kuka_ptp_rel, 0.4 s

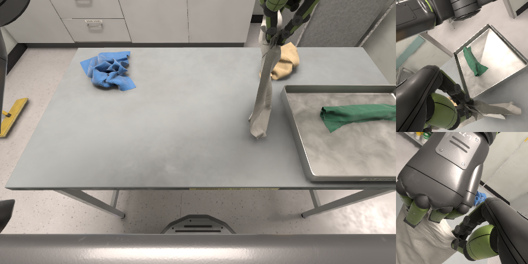R joints 98 34 -64 68 119 -98 -44, 505 -150 1132, -6 4 -100, -1 100 4, 0, tips 16 34 125, 25 48 125, 7 49 126, -10 43 56, -22 42 51. L joints 112 7 -83 82 113 -63 -10, 419 -148 1128, 7 -3 -100, -7 100 -3, 0, tips 14 -34 125, 25 -47 125, 7 -49 126, -10 -43 56, -22 -41 51. Torso joints 372. Base. Head 0 58. Camera 92 -2 1326, 53 0 -85, 0 -100 0

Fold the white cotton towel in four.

R: PTP_REL {A1 -2.33, A2 -2.22, A3 -2.46, A4 3.96, A5 -1.09, A6 6.36, A7 2.48}
L: PTP_REL {A1 -2.90, A2 7.80, A3 -1.14, A4 8.84, A5 -1.91, A6 1.97, A7 0.02}
SET_torso({t1 0.8})
